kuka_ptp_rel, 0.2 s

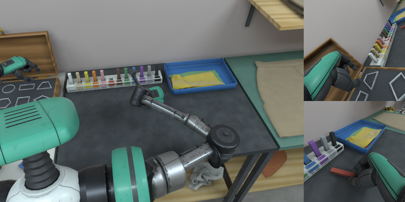R joints 87 76 -67 126 38 -91 132, 583 -338 821, 52 15 -84, 28 -96 0, 2, tips 15 35 125, 16 60 125, 7 44 68, -10 41 60, -21 40 55. L joints 130 54 -106 88 133 -30 -36, 695 143 926, 31 -36 -88, -58 67 -47, 12, tips 15 -28 125, 16 -67 126, 6 -43 74, -10 -40 66, -22 -39 59. Torso joints 92. Base. Camera -183 -200 1593, 69 -13 -72, -18 -98 1

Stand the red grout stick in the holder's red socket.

R: PTP_REL {A1 0.90, A2 -0.23, A3 0.92, A4 0.11, A5 1.13, A6 -1.18, A7 -0.83}
R: GRIP(0.0)
L: GRIP(12.0)
